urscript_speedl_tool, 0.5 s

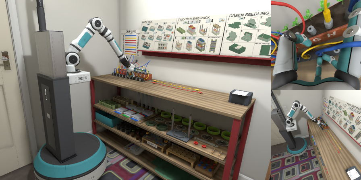R -4 327 1843, 43 64 64, -27 76 -59, 53, tips 0 -32 133, 113 -36 129, 9 34 131, -10 36 132, -112 -37 130. Base. Camera 1173, 1 27 96, 100 -2 0

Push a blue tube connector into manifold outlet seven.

speedl(in_tool([0.000, 0.000, 0.000, 0.00, 0.00, 0.00]), a=5)
rq_move(179)
set_thumb([0.000, 0.000, 0.000])
set_index([0.000, 0.000, 0.000])
set_middle([0.011, -0.010, 0.000])
set_ring([-0.013, -0.012, 0.000])
set_little([-0.003, 0.001, -0.001])
set_base([0.001, 0.000, 0.002])
